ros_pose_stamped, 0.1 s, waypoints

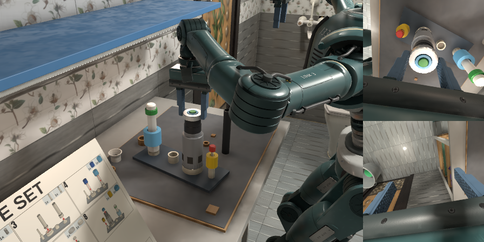R 309 -298 1191, 0 0 -100, 0 100 0, 110. L 394 309 1054, 0 0 -100, 100 5 0, 52. Base. Camera 67 1016 1427, 40 -79 -46, -89 -45 -1
right_pose: {position: {x: 0.3091, y: -0.2977, z: 1.1907}, orientation: {x: 0.000, y: 1.000, z: 0.000, w: 0.000}}
right_gripper: {position: 0.1100}
left_pose: {position: {x: 0.3935, y: 0.3088, z: 1.0540}, orientation: {x: 0.690, y: 0.724, z: -0.002, w: 0.001}}
left_gripper: {position: 0.0517}
base: {forward: 0.0000, left: 0.0000, turn_left: 0.000}

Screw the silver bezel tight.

right_pose: {position: {x: 0.3089, y: -0.2968, z: 1.1902}, orientation: {x: 0.000, y: 1.000, z: 0.000, w: 0.000}}
left_pose: {position: {x: 0.3940, y: 0.3089, z: 1.0539}, orientation: {x: 0.880, y: 0.475, z: -0.002, w: 0.001}}
left_gripper: {position: 0.0417}
base: {forward: 0.0002, left: -0.0001, turn_left: 0.000}
